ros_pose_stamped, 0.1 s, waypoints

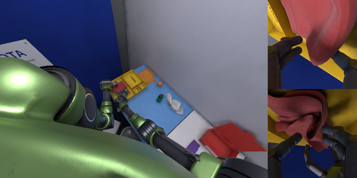R 445 344 67, 41 55 -73, -88 43 -17, 37, tips 0 -28 145, 12 26 146, -12 26 146. L 503 462 62, 68 -8 -73, -57 57 -59, 38, tips 0 29 145, 12 -26 146, -12 -27 147. Base. Camera 93 31 933, 45 20 -87, 42 -91 0
right_pose: {position: {x: 0.4451, y: 0.3436, z: 0.0665}, orientation: {x: -0.517, y: 0.774, z: 0.122, w: 0.345}}
right_gripper: {position: 0.0371}
right_thumb: {thumb_x: 0.0000, thumb_y: -0.0283, thumb_z: 0.1452}
right_index: {index_x: 0.0115, index_y: 0.0258, index_z: 0.1462}
right_middle: {middle_x: -0.0115, middle_y: 0.0261, middle_z: 0.1465}
left_pose: {position: {x: 0.5027, y: 0.4618, z: 0.0620}, orientation: {x: -0.419, y: 0.831, z: -0.203, w: 0.305}}
left_gripper: {position: 0.0381}
left_thumb: {thumb_x: 0.0000, thumb_y: 0.0287, thumb_z: 0.1454}
left_index: {index_x: 0.0115, index_y: -0.0263, index_z: 0.1464}
left_middle: {middle_x: -0.0115, middle_y: -0.0268, middle_z: 0.1468}
base: {forward: 0.0000, left: 0.0000, turn_left: 0.000}

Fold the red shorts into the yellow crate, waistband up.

right_pose: {position: {x: 0.4431, y: 0.3443, z: 0.0675}, orientation: {x: -0.518, y: 0.773, z: 0.129, w: 0.343}}
right_gripper: {position: 0.0399}
right_thumb: {thumb_x: 0.0000, thumb_y: -0.0292, thumb_z: 0.1453}
right_index: {index_x: 0.0115, index_y: 0.0284, index_z: 0.1461}
right_middle: {middle_x: -0.0115, middle_y: 0.0277, middle_z: 0.1465}
left_pose: {position: {x: 0.5027, y: 0.4622, z: 0.0649}, orientation: {x: -0.417, y: 0.833, z: -0.197, w: 0.305}}
left_gripper: {position: 0.0397}
left_thumb: {thumb_x: 0.0000, thumb_y: 0.0303, thumb_z: 0.1452}
left_index: {index_x: 0.0115, index_y: -0.0280, index_z: 0.1463}
left_middle: {middle_x: -0.0115, middle_y: -0.0290, middle_z: 0.1466}
base: {forward: -0.0001, left: 0.0000, turn_left: 0.000}
